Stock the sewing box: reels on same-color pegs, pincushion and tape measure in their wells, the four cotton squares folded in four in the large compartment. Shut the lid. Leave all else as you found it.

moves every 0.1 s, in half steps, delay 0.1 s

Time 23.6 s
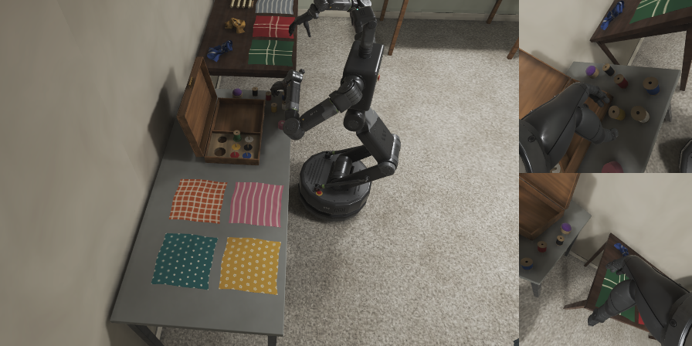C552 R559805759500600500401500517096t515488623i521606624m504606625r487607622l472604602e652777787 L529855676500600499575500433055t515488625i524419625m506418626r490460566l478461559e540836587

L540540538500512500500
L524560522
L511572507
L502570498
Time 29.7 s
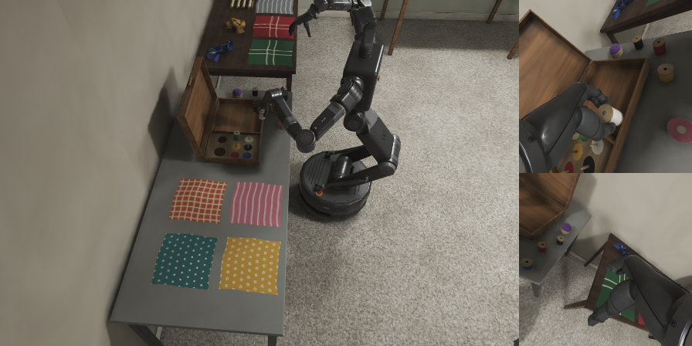C552 R559805759500600500401500517096t515488623i521606624m504606625r487607622l472604602e652777787 L496851630500600500571500430028t515476624i524432625m506434625r490458556l478458551e553820548

L454498436
L454498436
L456498436
L458500442
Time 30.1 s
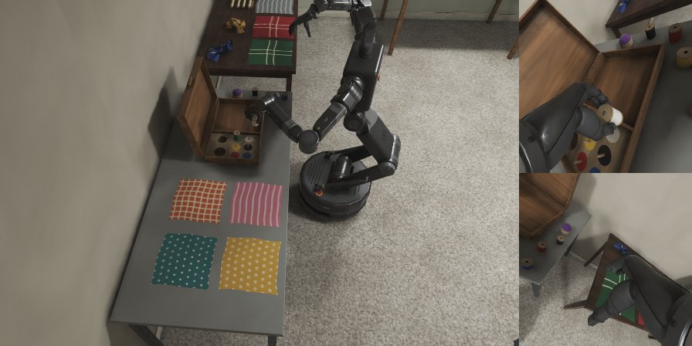C552 R559805759500600500401500517096t515488623i521606624m504606625r487607622l472604602e652777787 L486851617500600500571500429028t515476624i524432625m506434625r490458556l478458551e555817544

L463498449
L472498460
L481498474
L491498487
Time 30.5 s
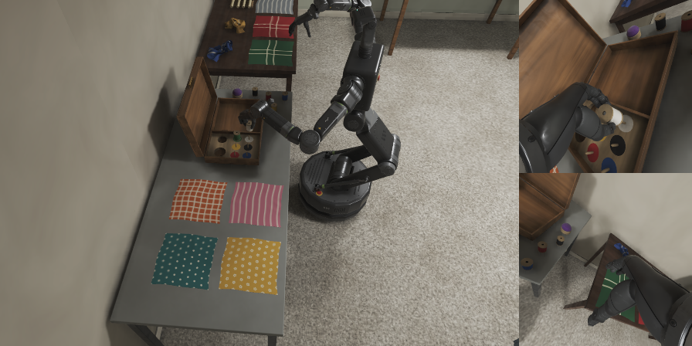C552 R559805759500600500401500517096t515488623i521606624m504606625r487607622l472604602e652777787 L480851609500600500571500430028t515476624i524432625m506434625r490458556l478458551e556816543

Lt501476493r500499499
hold
hold
hold
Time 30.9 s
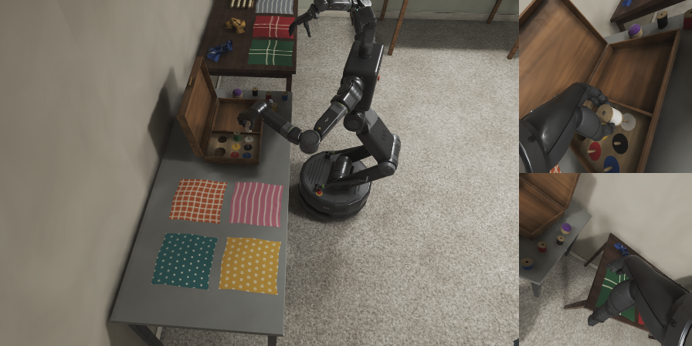C552 R559805759500600500401500517096t515488623i521606624m504606625r487607622l472604602e652777787 L480851608500600500571500430028t514476624i524432625m506434625r490457556l478458551e556816543

hold
L502500502
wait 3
L502500500
L502504500
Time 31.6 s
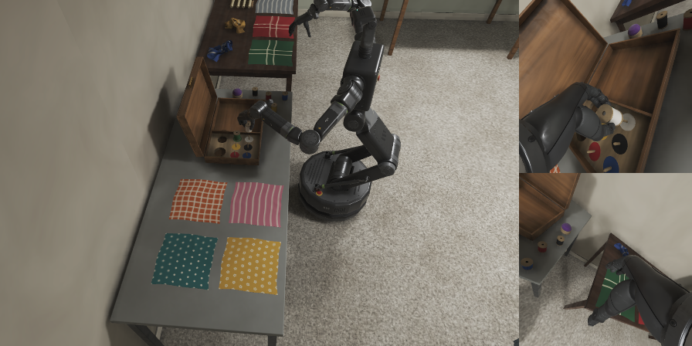C552 R559805759500600500401500517096t515488623i521606624m504606625r487607622l472604602e652777787 L480851609500600500571500430028t514476624i524432625m506434625r490457556l478458551e556816543

L500508500
L500510500
L502512500
L502510500
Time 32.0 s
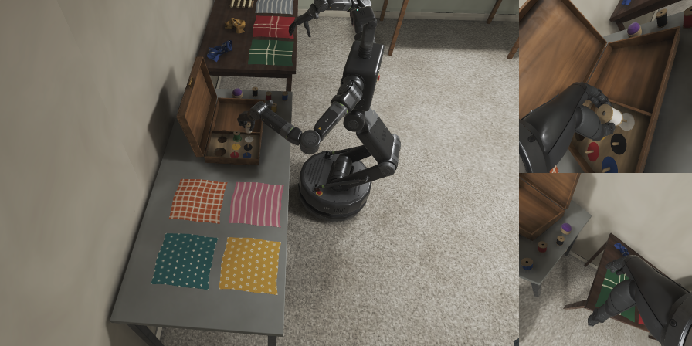C552 R559805759500600500401500517096t515488623i521606624m504606625r487607622l472604602e652777787 L480854609500600500571500430028t514476624i524432625m506434625r490457556l478458551e556816543

L500510500
L500510500
L502512500
L502510500t503476493
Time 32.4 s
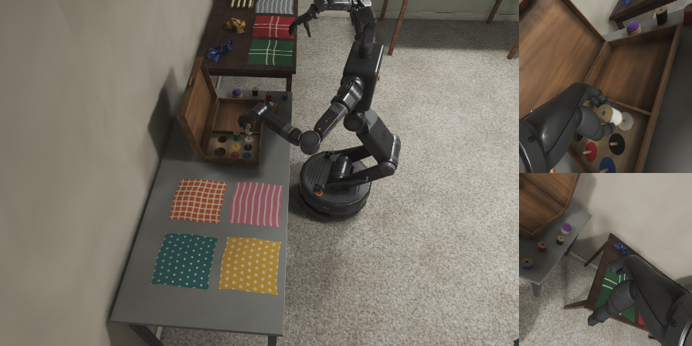C552 R559805759500600500401500517096t515488623i521606624m504606625r487607622l472604602e652777787 L480856609500600500571500430028t514476624i524432625m506434625r490457556l478458551e557817543

L502510500
L500510502
L500510502
L500508500
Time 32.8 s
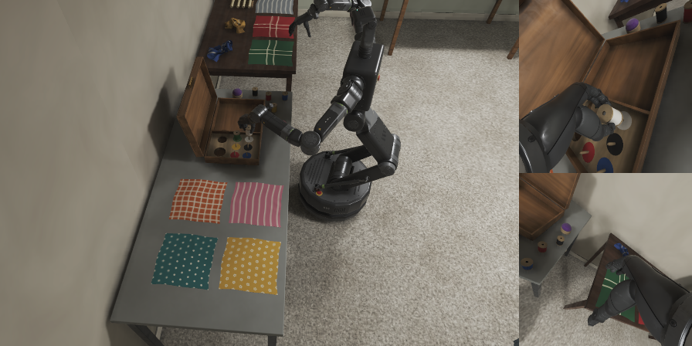C552 R559805759500600500401500517096t515488623i521606624m504606625r487607622l472604602e652777787 L480859609500600500571500430028t514476624i524432625m506434625r490457556l478458551e557818543

L500508498
L502510500
L502510500
L500508500
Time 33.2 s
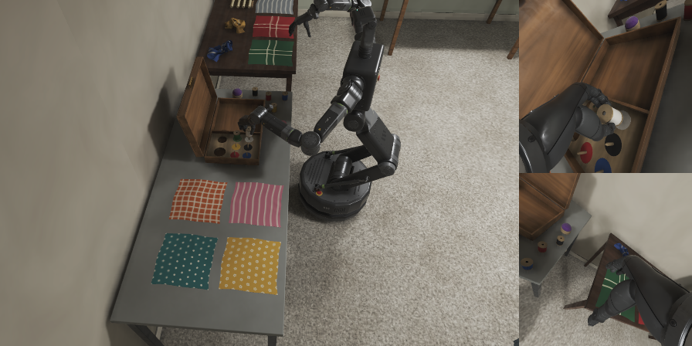C552 R559805759500600500401500517096t515488623i521606624m504606625r487607622l472604602e652777787 L480861609500600500571500430028t514476624i524432625m506434625r490457556l478458551e557819543

L500508500
L500508500
L502508500
L500508500
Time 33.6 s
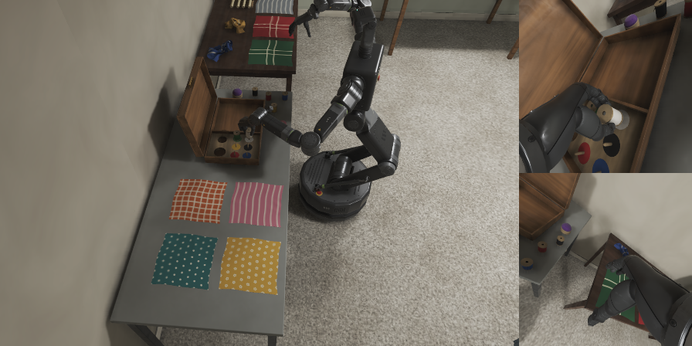C552 R559805759500600500401500517096t515488623i521606624m504606625r487607622l472604602e652777787 L480863609500600500571500430028t514476624i524432625m506434625r490457556l478458551e557819544

L502510500
L500510500
L500510500
L500510500
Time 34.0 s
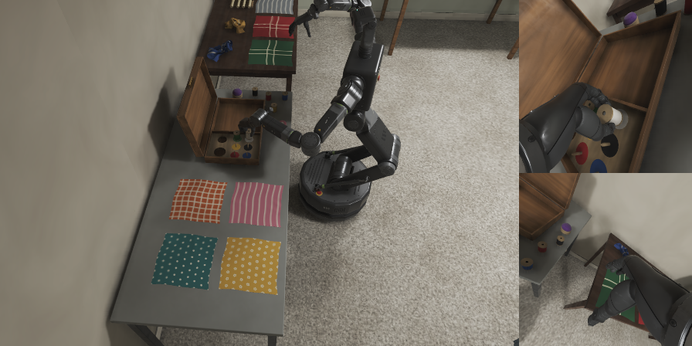C552 R559805759500600500401500517096t515488623i521606624m504606625r487607622l472604602e652777787 L480866609500600500571500430028t514476624i524432625m506434625r490457556l478458551e558820544

L502508500t504476493i498513496
L502508502
L502508502
L502510500
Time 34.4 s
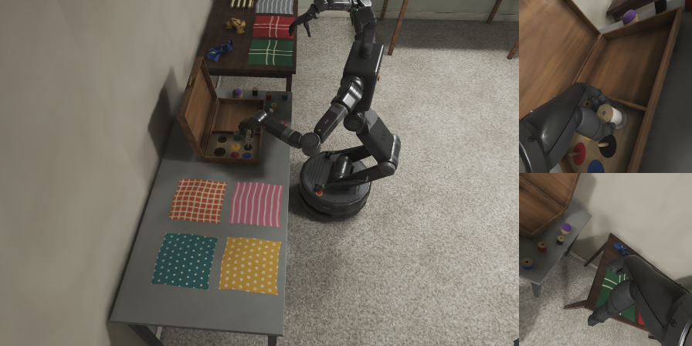C552 R559805759500600500401500517096t515488623i521606624m504606625r487607622l472604602e652777787 L480868609500600500571500430028t515476624i523432625m506434625r490457556l478458551e558821544

L500510500
L500510500
L502506500
hold
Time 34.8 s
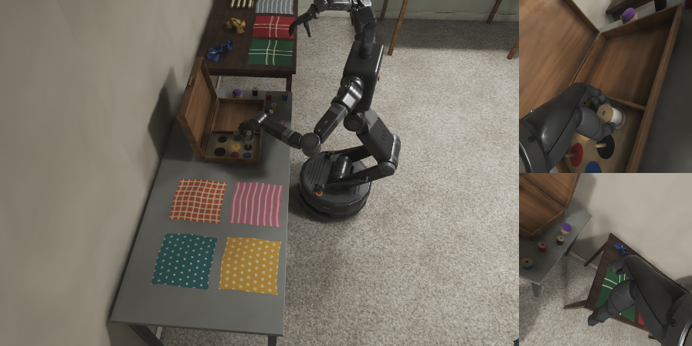C552 R559805759500600500401500517096t515488623i521606624m504606625r487607622l472604602e652777787 L480869609500600500571500430028t515476624i523432625m506434625r490457556l478458551e558822544

hold
Lt501482496i499510498m500508498
Lt500494499i500503499m500503499
Lt500501500i500499500m500499500
Lt500501500i500499500
Lt500502500i500498500m500498500
Lt500502500i500498500m500498500
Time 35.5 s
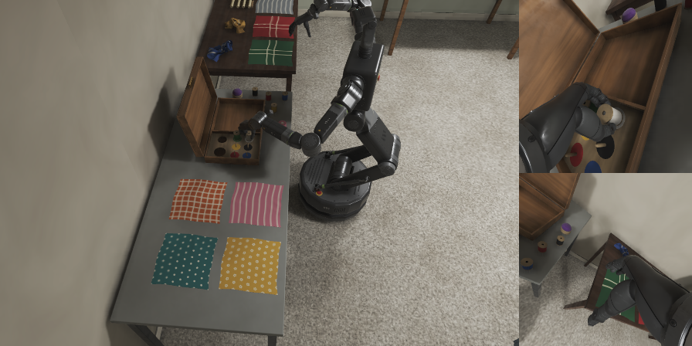C552 R559805759500600500401500517096t515488623i521606624m504606625r487607622l472604602e652777787 L480870609500600500571500430032t515478625i524429625m506432626r490457556l478458551e558822544

L500500500t500505500i500495500m500493500r500501502l500501501
Lt500509500i500490500m500487500l500500503
Li500492500r500500505l500501504
Lr500501504l501502506
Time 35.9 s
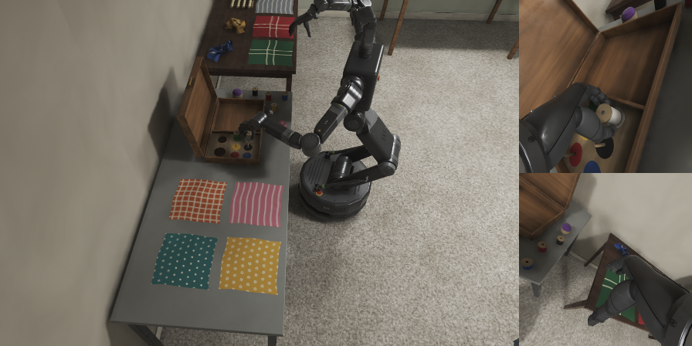C552 R559805759500600500401500517096t515488623i521606624m504606625r487607622l472604602e652777787 L480870609500600500571500430048t515485625i524422625m506422626r490458557l478458553e558822544

Lr500501507
Lm501500500l500500502
Lr500501503l500500502
Lr500500502
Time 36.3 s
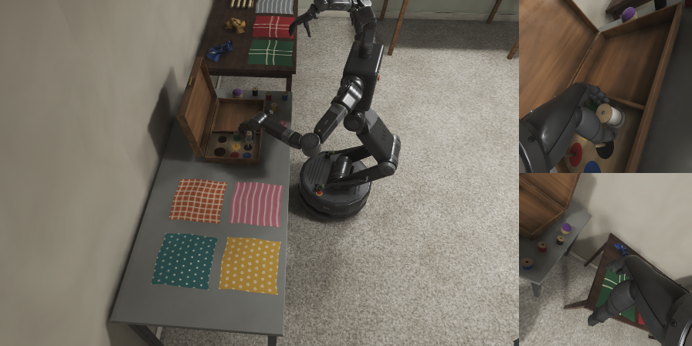C552 R559805759500600500401500517096t515488623i521606624m504606625r487607622l472604602e652777787 L480870609500600500571500430054t515488625i524419625m507418626r490460565l478460558e558822544

Ll501501502
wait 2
L502490500
L502478500
L500460500e495480494
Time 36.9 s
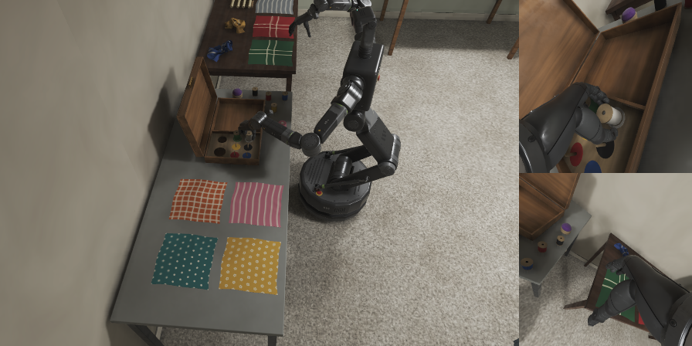C552 R559805759500600500401500517096t515488623i521606624m504606625r487607622l472604602e652777787 L480868608500600500571500430054t515488625i524419625m507418626r490460566l479461560e558821544

L500446502
L501434508
L502430520
L504448544
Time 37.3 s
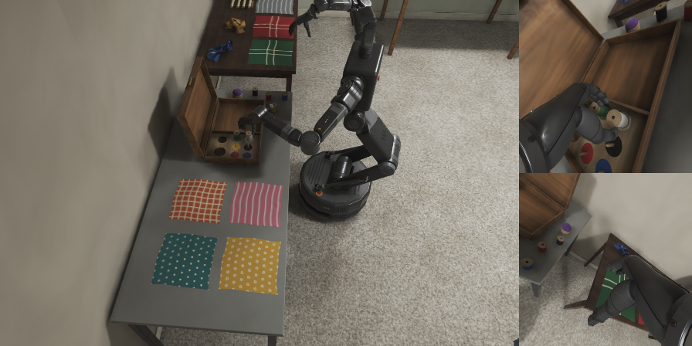C552 R559805759500600500401500517096t515488623i521606624m504606625r487607622l472604602e652777787 L480856610500600500571500430054t515488625i524419625m507418626r490460566l479461560e556817544

L504472566
L505492578
L506498582
L506500580
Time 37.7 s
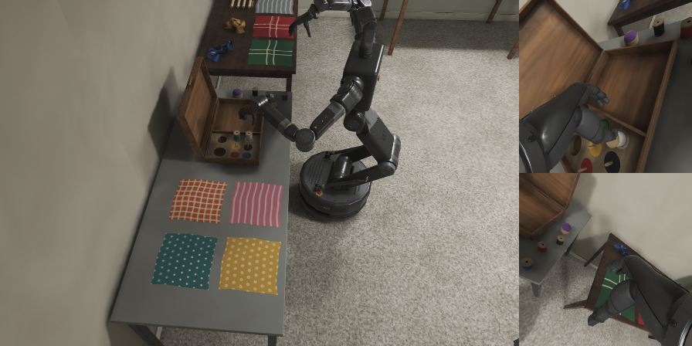C552 R559805759500600500401500517096t515488623i521606624m504606625r487607622l472604602e652777787 L481853625500600500571500430054t515488625i524419625m507418626r490460566l479461560e550820552

L508500580
L506500580
L506500580
L506500580
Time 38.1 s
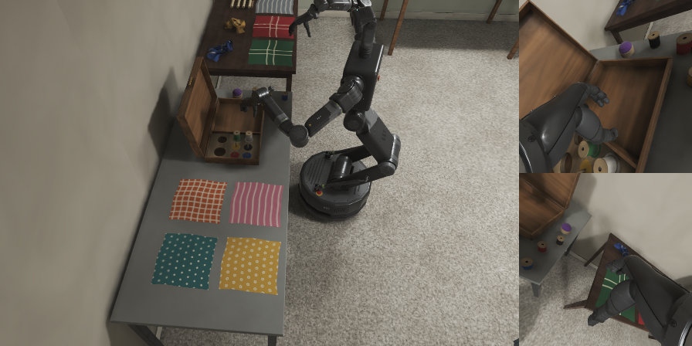C552 R559805759500600500401500517096t515488623i521606624m504606625r487607622l472604602e652777787 L482853644500600500571500430054t515488625i524419625m507418626r490460566l479461560e543824563

L508500580
L508500580
L505500578
L505500578
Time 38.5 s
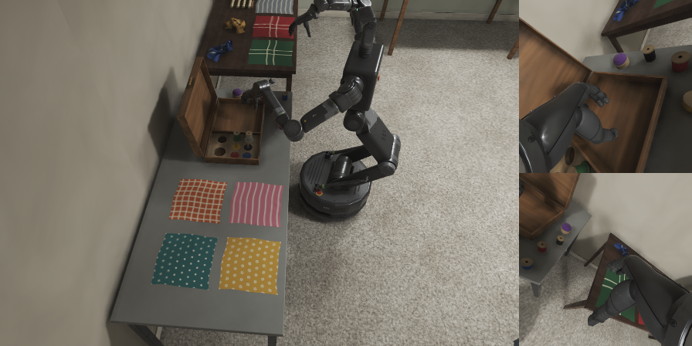C552 R559805759500600500401500517096t515488623i521606624m504606625r487607622l472604602e652777787 L483853658500600500571500430054t515488625i524419625m507418626r490460566l479461560e538826576

L508500580e480500562
L508500580
L505498578
L507498578
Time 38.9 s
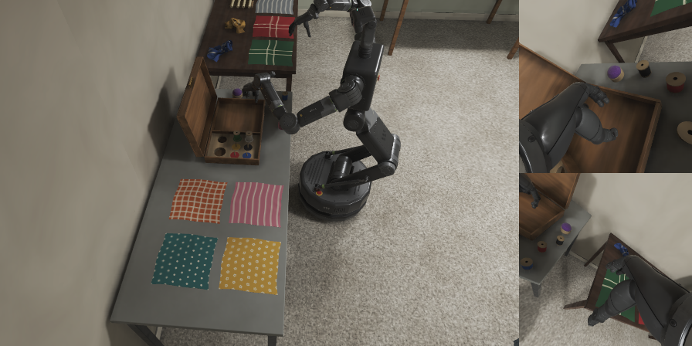C552 R559805759500600500401500517096t515488623i521606624m504606625r487607622l472604602e652777787 L484854675500600500571500430054t515488625i524419625m507418626r490460566l479461560e535826589

L507500578
L505500578
L507500578
L507500578
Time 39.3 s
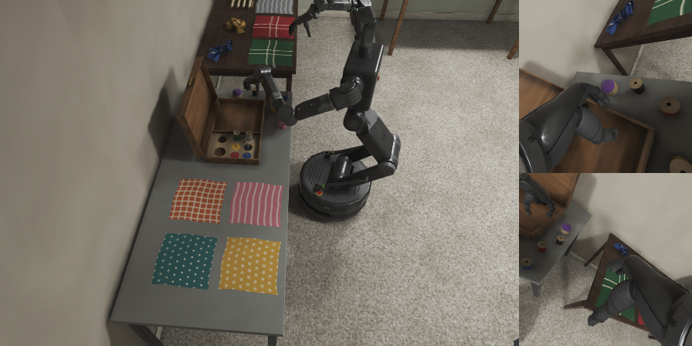C552 R558805759500600500401500517096t515488623i521606624m504606625r487607622l472604602e652777787 L486854691500600500571500430054t515488625i524419625m507418626r490460566l479461560e533826604

L507498578
L505500578
L505504574
L506520568
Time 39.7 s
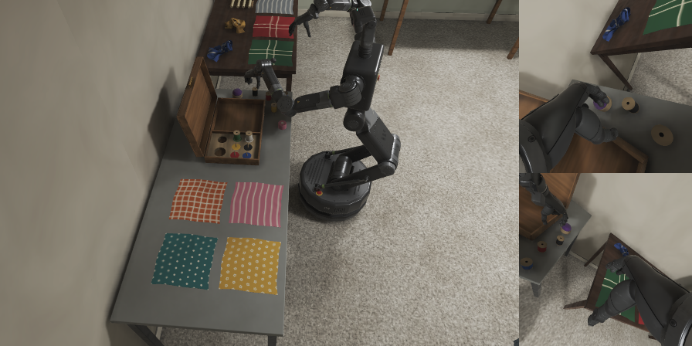C552 R559805759500600499401500517096t515488623i521606624m504606625r487607622l472604602e652777787 L487855710500600500571500429054t515488625i524419625m507418626r490460566l479461560e534823620

L505540556
L503560532
L501570510e513522511
L502568500e510522501
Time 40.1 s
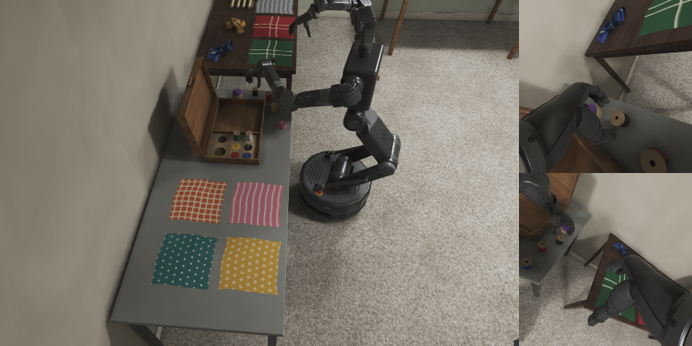C552 R559805760500600499401500517096t515488623i521606624m504606625r487607622l472604602e652777787 L487866716500600500571500429054t515488625i524419625m507418626r490460566l479461560e538826628

L502556498e510520503
L502536498
L502522498
L502508498
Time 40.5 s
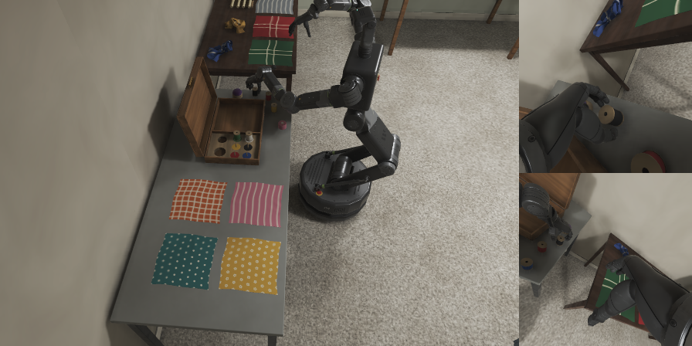C552 R559805759500600500401500517096t515488623i521606624m504606625r487607622l472604602e652777787 L487875716500600500571500430054t515488625i524419625m507418626r490460566l479461560e539829628

hold
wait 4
L500496496
hold
hold
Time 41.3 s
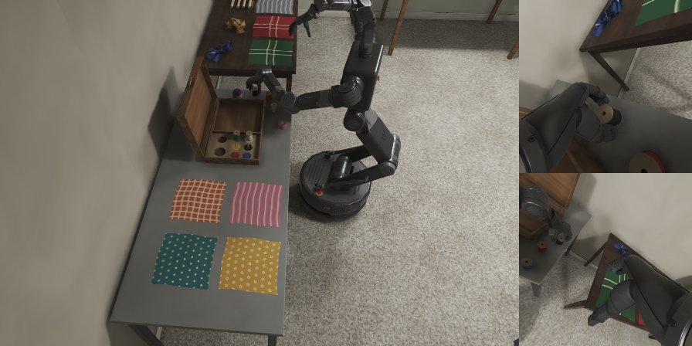C552 R559805759500600499401500517096t515488623i521606624m504606625r487607622l472604602e652777787 L487876716500600500571500430054t515488625i524419625m507418626r490460566l479461560e539829628

L502498496
hold
L502498498t500497500i500503500m500503500
Lt500495500i500505500m500505500
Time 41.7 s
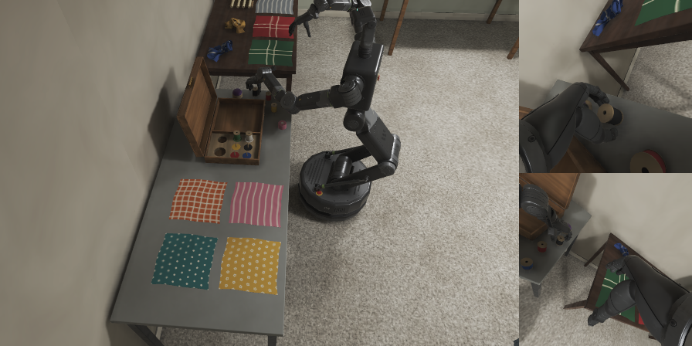C552 R559805759500600499401500517096t515488623i521606624m504606625r487607622l472604602e652777787 L487876716500600500571500430053t515487625i524420625m507419626r490460566l479461560e539829627

Li500505500m500505500
Lt500495500i500505500m500506500
Lt500496500i500505500m500506500
Lt500496500i500505500m500506500
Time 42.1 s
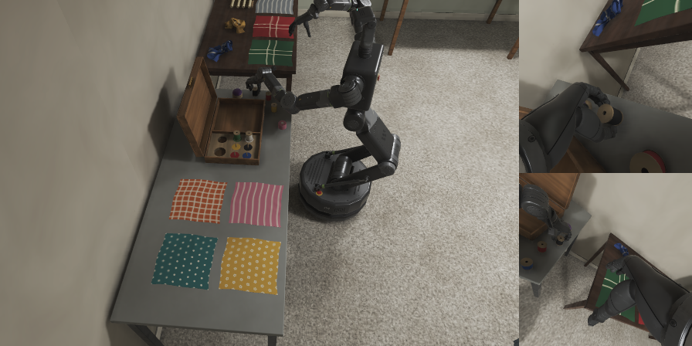C552 R559805759500600499401500517096t515488623i521606624m504606625r487607622l472604602e652777787 L487876716500600500571500430040t515481625i524427625m507427626r490460566l479461560e539829627

Lt500496500i500505500m500506500
Lt500495500i500505500m500506500
Lt500495500i500502500m500506500
Lt500498499m500501499
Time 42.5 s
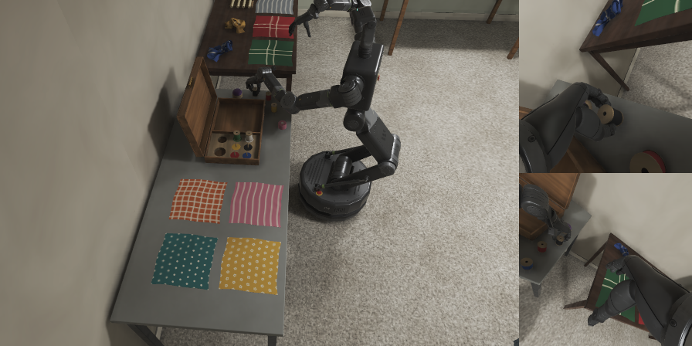C552 R559805759500600499401500517096t515488623i521606624m504606625r487607622l472604602e652777787 L487876716500600500571500430032t515479625i524431626m507433626r490460566l479461560e539829627

Lt501489498i499505499m499504498r500500498l500500499
Lt502481495i499509497m499508496r500500497l501500497
Lt501483496i499509498
Lt501483496i499510498r500500497l501499497
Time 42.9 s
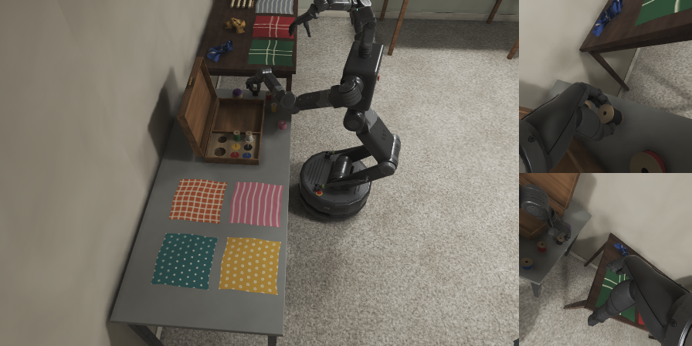C552 R559805759500600499401500517096t515488623i521606624m504606625r487607622l472604602e652777787 L487876716500600500571500430029t515477624i524431625m506434625r490460564l479461557e539829627

Lr500500497
Lm500507498l500500498
Lt502483496r500500497l500500498
hold
L502494498r500499497l500499498
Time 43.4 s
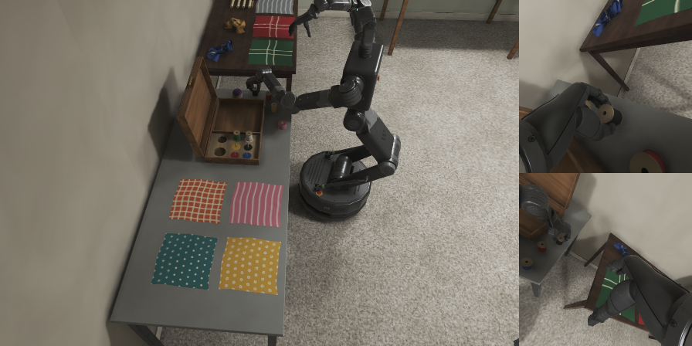C552 R559805759500600499401500517096t515488623i521606624m504606625r487607622l472604602e652777787 L487876716500600500571500430029t514477624i524431626m506434625r490460560l479460554e539829627

L502484498
L500470498r500499498l500499498
L500454496
L502438496
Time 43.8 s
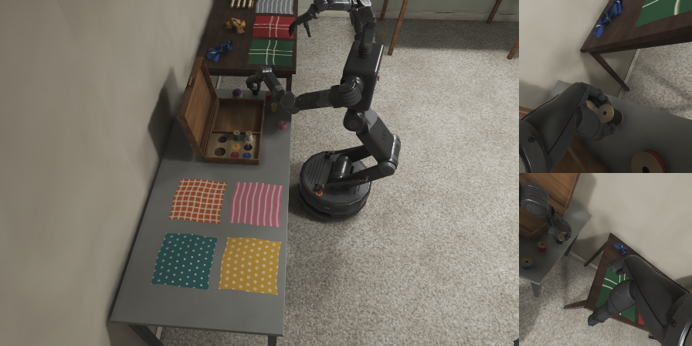C552 R559805759500600499401500517096t515488623i521606624m504606625r487607622l472604602e652777787 L487872716500600500571500430029t514477624i524431626m506434625r490459557l478459552e538827627

L502426498i498510497r500499499l500499499
L501422492
L500424480500502500500
L498440460
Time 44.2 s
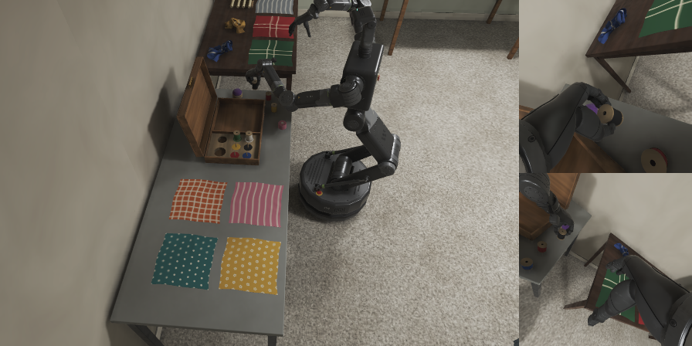C552 R559805759500600499401500517096t515488623i521606624m504606625r487607622l472604602e652777787 L487858715500600500571500430029t514477624i524431625m506434625r490458556l478458551e535822625

L496462440
L495482424t503482496r499499499e488504433
L496492420t503480495i499511497m500508497e491508429
L496496420e495510428
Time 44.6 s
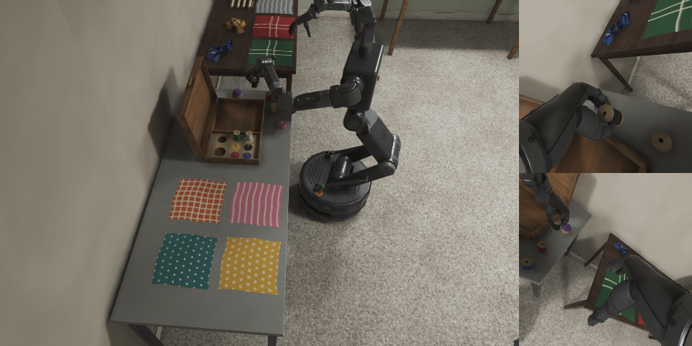C552 R558805759500600499401500517096t515488623i521606624m504606625r487607622l472604602e652777787 L486851702500600500571500429029t515477624i524431625m506434625r490457556l478458551e533823612

L496498420
L494500420
L496498420
L496498420
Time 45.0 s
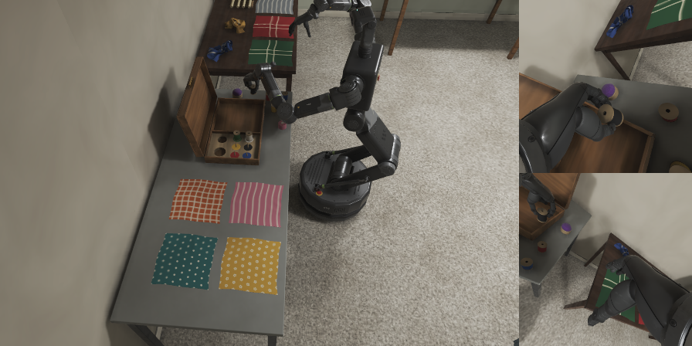C552 R559805759500600499401500517096t515488623i521606624m504606625r487607622l472604602e652777787 L485851687500600500570500429029t515477624i524431625m506434625r490457556l478458551e533825598

L496498420
L494498420
L494498420
L494498420
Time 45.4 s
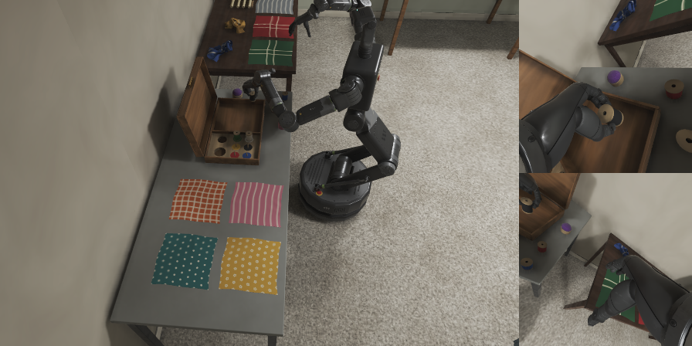C552 R559805759500600499401500517096t515488623i521606624m504606625r487607622l472604602e652777787 L484851670500600500570500429029t515477624i524431625m506434625r490457556l478458551e535826584

L496498420
L496498420
L496498420e522488436
L496498420
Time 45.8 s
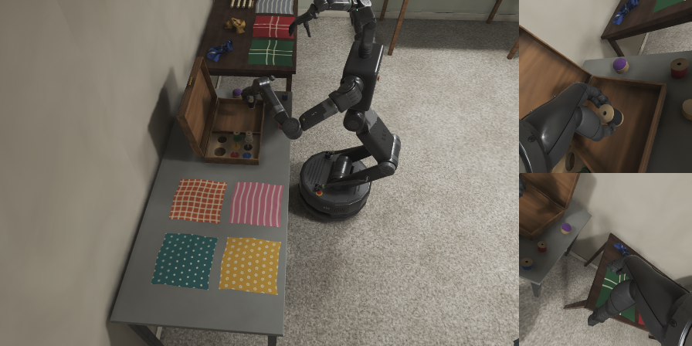C552 R559805759500600499401500517096t515488623i521606624m504606625r487607622l472604602e652777787 L483851654500600500570500429029t515477624i524431625m506434625r490457556l478458551e540825571

L496498420
L496498420
L495498422
L494498420
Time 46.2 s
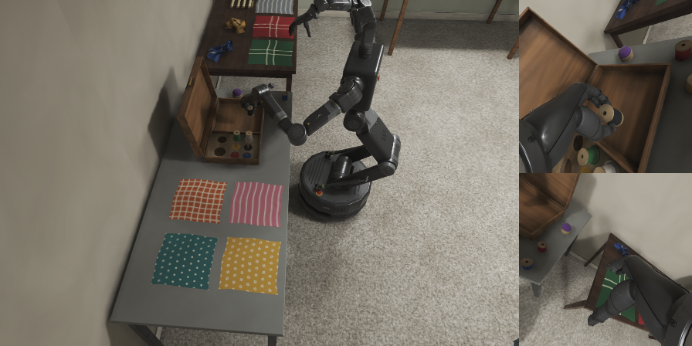C552 R559805759500600499401500517096t515488623i521606624m504606625r487607622l472604602e652777787 L482851638500600500570500429029t515477624i524431625m506434625r490457556l478458551e545822559

L494498420
L496498420
L497498422
L494498420i498512497m500507498
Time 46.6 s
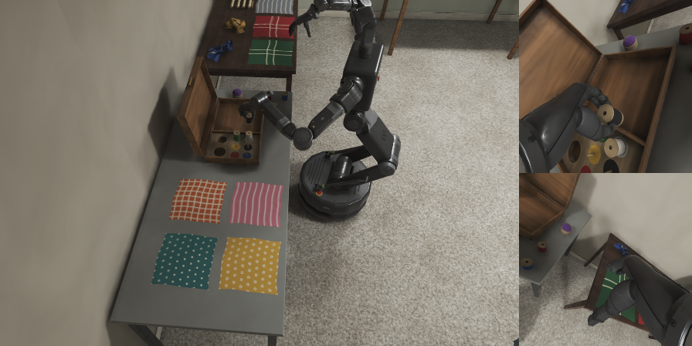C552 R559805759500600500401500517096t515488623i521606624m504606625r487607622l472604602e652777787 L480851622500600500570500429029t515477624i524431625m506434625r490457556l478458551e551819549

L495498422
L497498422
L497498422
L495498428
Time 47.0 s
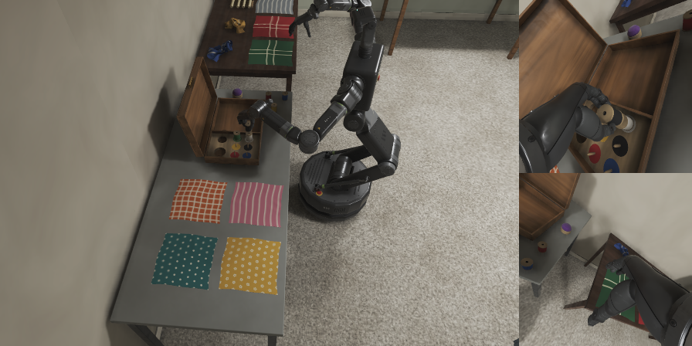C552 R559805759500600500401500517096t515488623i521606624m504606625r487607622l472604602e652777787 L479851604500600500570500429029t515477624i524431625m506434625r490457556l478458551e557815542

L496498436
L497498452
L499498468
L500500484
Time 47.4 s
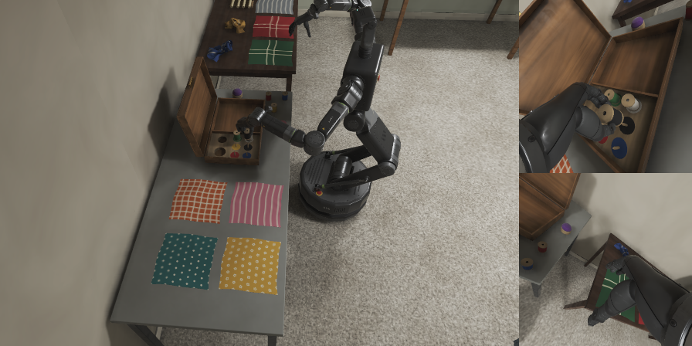C552 R559805759500600500401500517096t515488623i521606624m504606625r487607622l472604602e652777787 L478851593500600500570500429029t515477624i524431625m506434625r490457556l478458551e561812538

hold
hold
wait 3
L500498504
hold
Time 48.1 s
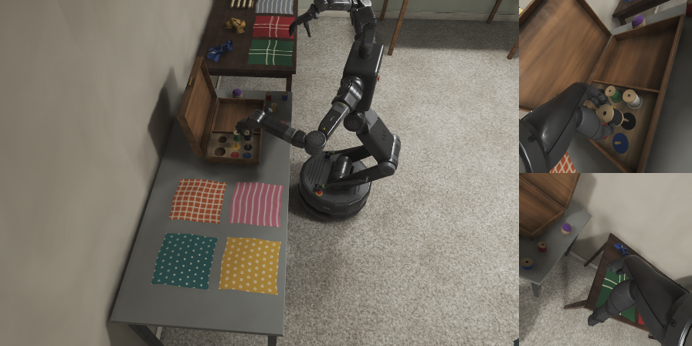C552 R559805759500600500401500517096t515488623i521606624m504606625r487607622l472604602e652777787 L478851592500600500570500429029t515477624i524431625m506434625r490457556l478458551e561812538

hold
hold
L500500500
L500506502
L502510502
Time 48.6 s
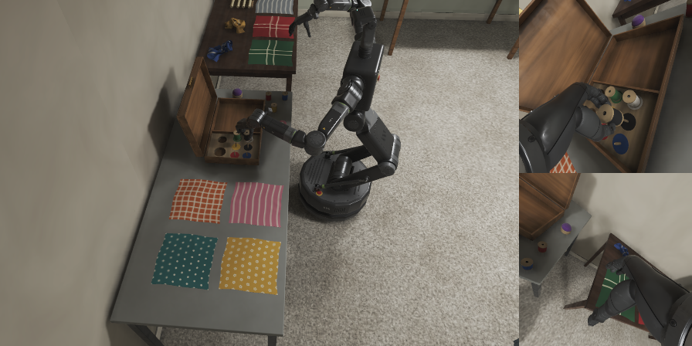C552 R559805759500600500401500517096t515488623i521606624m504606625r487607622l472604602e652777787 L478852593500600500570500429029t515477624i524431625m506434625r490457556l478458551e561812538

L502510502
L502510502
L500510502
L500510502
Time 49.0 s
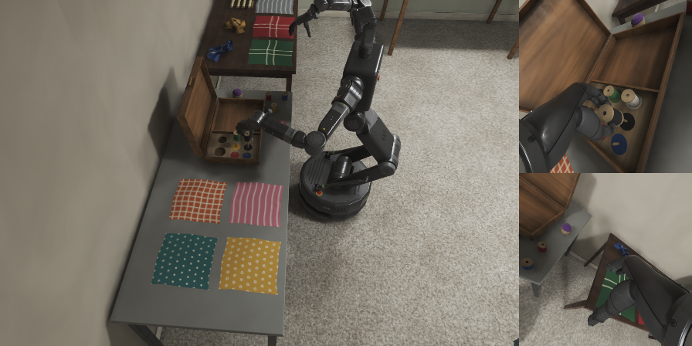C552 R559805759500600500401500517096t515488623i521606624m504606625r487607622l472604602e652777787 L478854593500600500570500429029t515477624i524431625m506434625r490457556l478458551e561813538

L500510502
L502512502
L502510500
L502510500
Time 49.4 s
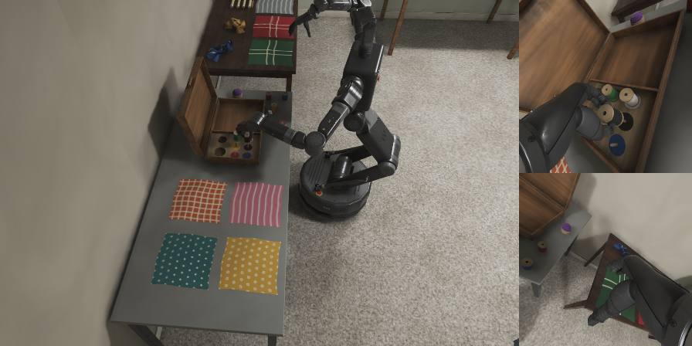C552 R559805759500600500401500517096t515488623i521606624m504606625r487607622l472604602e652777787 L478857593500600500570500429029t515477624i524431625m506434625r490457556l478458551e561814538

L500510500
L500510500
L500510500
L502510500
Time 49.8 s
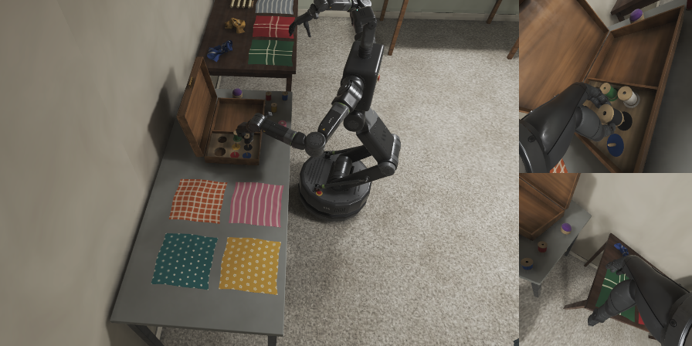C552 R559805759500600500401500517096t515488623i521606624m504606625r487607622l472604602e652777787 L478859593500600500570500429029t515477624i524431625m506434625r490457556l478458551e562814538

L502508502
L500508502
L500508502e502496498
L500508500
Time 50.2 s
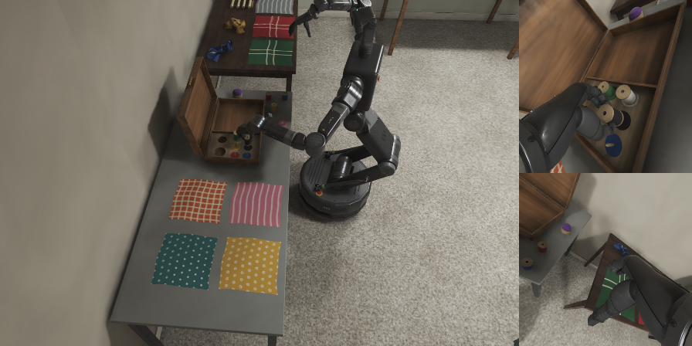C552 R559805759500600500401500517096t515488623i521606624m504606625r487607622l472604602e652777787 L478861593500600500570500429029t515477624i524431625m506434625r490457556l478458551e562815538

L500506498
L500510500
L502510500
L500508502
